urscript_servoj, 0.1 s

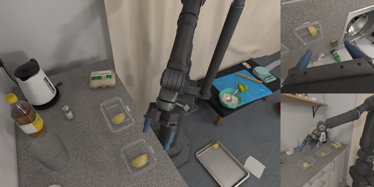R joints -90 8 101 -6 36 43, 34 527 195, 6 58 -81, -79 53 32, 110. Camera -18 858 818, 21 -63 -75, -95 -31 -1
servoj([-1.5724, 0.1345, 1.7571, -0.1114, 0.6281, 0.7568])
rq_move(0)

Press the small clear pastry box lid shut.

servoj([-1.5729, 0.1101, 1.7586, -0.1085, 0.6526, 0.7528])
